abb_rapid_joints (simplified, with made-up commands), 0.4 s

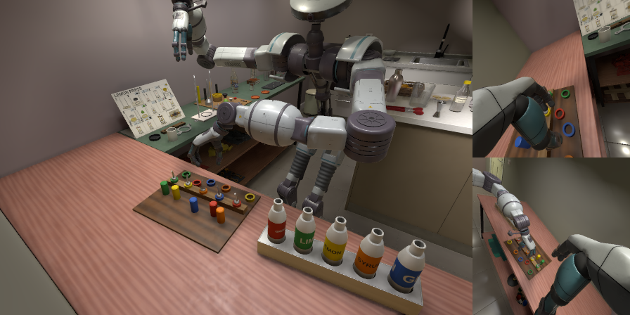R joints 96 73 -31 114 105 -95 2, 538 -364 516, 0 0 -100, 74 68 0, 119, tips 21 -14 152, 30 130 154, 6 130 155. L joints 100 32 -87 109 60 -59 34, 664 -85 133, -1 1 -100, -67 74 1, 63, tips 22 -17 153, 34 -100 155, 9 -100 154. Torso joints 492. Base. Camera 1130 661 677, -55 -66 -52, -75 66 -4
T_ROB_R: MoveAbsJ [95.9,72.6,-30.8,114.2,104.7,-95.1,2.2], v10, fine, tool0;
T_ROB_R: g_MoveTo 119.0;
T_ROB_R: Set_thumb [21.3,-13.6,151.9];
T_ROB_R: Set_index [29.9,129.6,153.6];
T_ROB_R: Set_middle [5.8,130.3,154.5];
T_ROB_L: MoveAbsJ [99.6,32.1,-87.3,109.4,59.6,-58.5,34.5], v10, fine, tool0;
T_ROB_L: g_MoveTo 62.7;
T_ROB_L: Set_thumb [21.5,-16.7,153.3];
T_ROB_L: Set_index [33.6,-99.7,154.9];
T_ROB_L: Set_middle [9.2,-99.9,154.5];
Set_torso [491.9];
Set_base [0.0,0.0,0.0];

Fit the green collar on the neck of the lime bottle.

T_ROB_R: MoveAbsJ [96.1,72.5,-30.7,114.2,104.8,-95.1,2.3], v10, fine, tool0;
T_ROB_R: Set_thumb [21.2,-13.5,151.9];
T_ROB_R: Set_index [30.0,129.5,153.6];
T_ROB_L: MoveAbsJ [98.5,20.9,-88.8,96.8,63.1,-53.2,24.1], v300, fine, tool0;
T_ROB_L: g_MoveTo 62.8;
T_ROB_L: Set_thumb [21.6,-16.8,153.3];
T_ROB_L: Set_index [33.6,-100.2,154.9];
T_ROB_L: Set_middle [9.3,-99.8,154.5];
Set_torso [490.9];
Set_base [0.1,0.0,0.0];
